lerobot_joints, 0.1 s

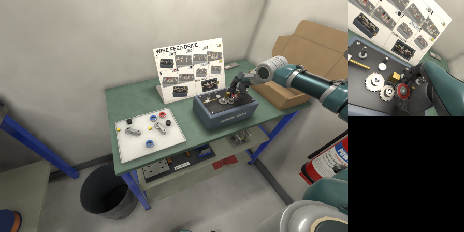R joints 85 85 -91 88 79 -48 17, 536 -510 983, -1 0 -100, 99 -16 -1, 33, tips 15 21 125, 24 68 126, 7 68 125, -10 43 56, -22 42 51. Torso joints 722. Camera 126 -35 1442, 63 -24 -74, -36 -93 0
{"j1.pos": 85.1, "j2.pos": 84.5, "j3.pos": -91.4, "j4.pos": 87.9, "j5.pos": 79.4, "j6.pos": -48.3, "j7.pos": 17.3, "grip.pos": 34, "thumb_x.pos": 14.7, "thumb_y.pos": 20.6, "thumb_z.pos": 124.9, "index_x.pos": 23.9, "index_y.pos": 68.4, "index_z.pos": 126.3, "middle_x.pos": 6.5, "middle_y.pos": 68.3, "middle_z.pos": 125.4, "ring_x.pos": -10.0, "ring_y.pos": 42.8, "ring_z.pos": 55.8, "little_x.pos": -21.7, "little_y.pos": 41.6, "little_z.pos": 51.0, "t1.pos": 722.1}

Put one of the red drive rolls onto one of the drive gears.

{"j1.pos": 86.3, "j2.pos": 84.5, "j3.pos": -90.2, "j4.pos": 88.8, "j5.pos": 78.9, "j6.pos": -51.0, "j7.pos": 18.2, "grip.pos": 37, "thumb_x.pos": 14.7, "thumb_y.pos": 18.8, "thumb_z.pos": 124.9, "index_x.pos": 23.9, "index_y.pos": 70.4, "index_z.pos": 126.3, "middle_x.pos": 6.6, "middle_y.pos": 70.3, "middle_z.pos": 125.4, "ring_x.pos": -10.1, "ring_y.pos": 43.0, "ring_z.pos": 55.6, "little_x.pos": -21.3, "little_y.pos": 41.5, "little_z.pos": 51.5, "t1.pos": 722.1}
